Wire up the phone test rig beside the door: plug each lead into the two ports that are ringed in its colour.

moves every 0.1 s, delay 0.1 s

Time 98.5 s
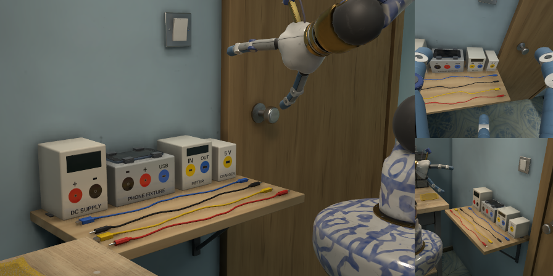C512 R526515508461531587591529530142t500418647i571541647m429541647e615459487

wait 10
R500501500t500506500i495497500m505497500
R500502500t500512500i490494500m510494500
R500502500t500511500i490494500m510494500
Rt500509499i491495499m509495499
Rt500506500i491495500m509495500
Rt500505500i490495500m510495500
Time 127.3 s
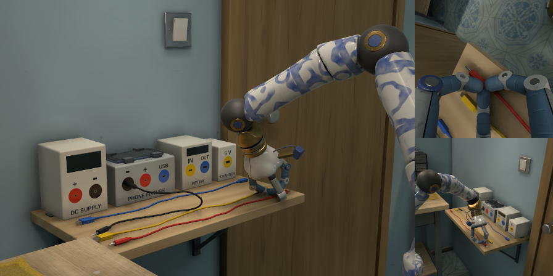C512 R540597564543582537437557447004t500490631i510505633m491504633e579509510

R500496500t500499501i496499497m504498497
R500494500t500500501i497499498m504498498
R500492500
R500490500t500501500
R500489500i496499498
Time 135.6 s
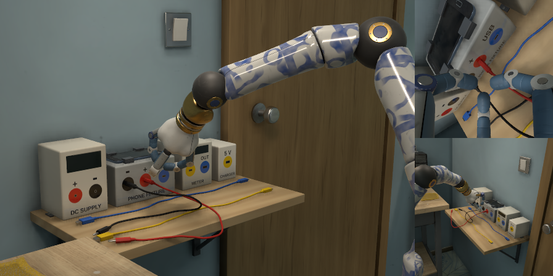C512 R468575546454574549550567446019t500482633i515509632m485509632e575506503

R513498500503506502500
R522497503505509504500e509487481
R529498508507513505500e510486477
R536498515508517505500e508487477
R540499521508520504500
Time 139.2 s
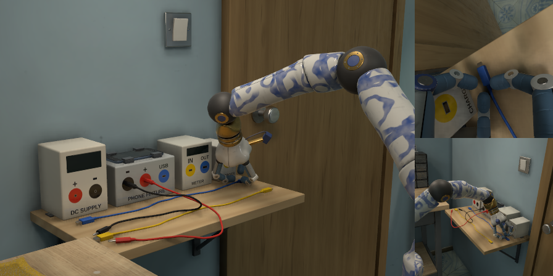C512 R518596594520582554472557423019t500482633i515509632m485509632e572520519

R499504503
R501499500
Rm499501501
hold
R500500500
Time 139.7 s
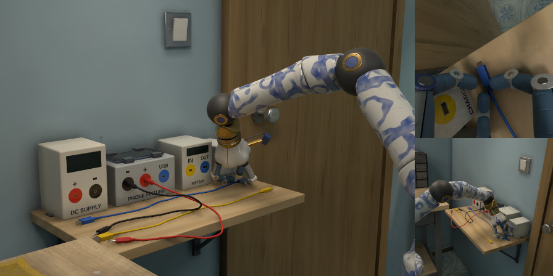C512 R518597594520582554472557423019t500482633i515509632m485508632e572521520

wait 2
R500501500t500505500i497498500m504498500
R500502500i496498500
Rt500505500i496498500m504498500
R501503501t500504500i496498500m504498500
R501504501t500504500i496498500m504498500
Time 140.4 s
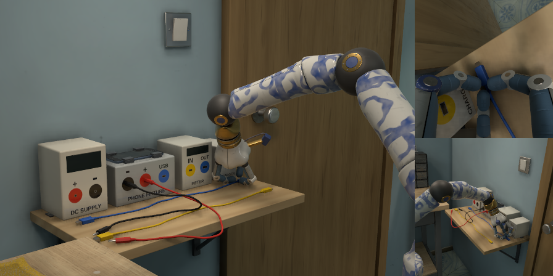C512 R517597594519582554472557423009t500488633i512506632m489506632e572521520

Rt500504500i496498500m505498500
R500504501t500505500i500501500m501501500
Rt500502500
Rt500501499i497500499m503500498
Rt500502498i495498498m506498497
R500502500
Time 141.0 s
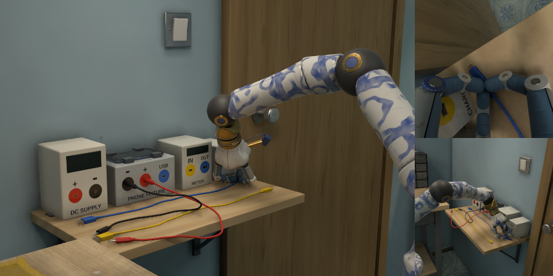C512 R517597594519582554472557423003t500492632i510504632m491504632e572521520

R501500501
R501498501
R500497501
R500496500i495499497
Ri495499497
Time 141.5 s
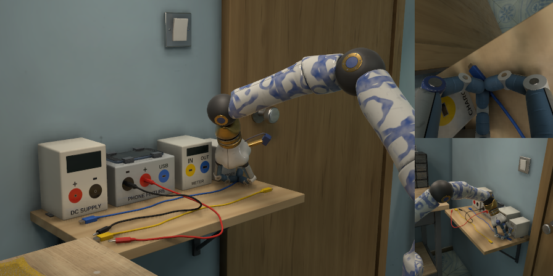C512 R517597594520582554472557423002t500493632i510504632m491503633e572520519

hold
hold
Rt500500499i497500499m503500498
R500499500
R500497500i497500498
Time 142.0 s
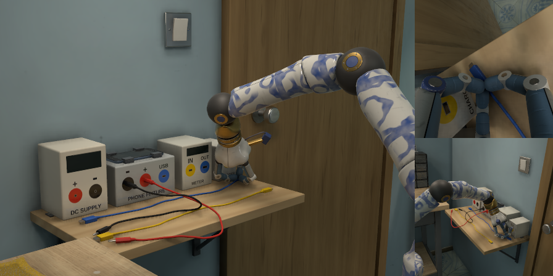C512 R518596594520582554472557423003t500492631i510504633m491503633e572520519

R500494500t500502499i495499497m505499497
R500491500i495498497m506499497
R500490500
R500491499
R500494500
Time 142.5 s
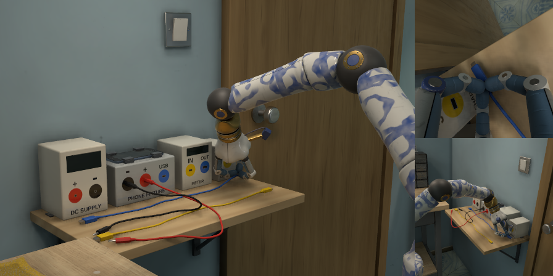C512 R517593594519582554472557423002t500493631i510505633m491503632e572519518

R501496500
hold
hold
hold
R501495499501499499500t500503499i494497496m507499496
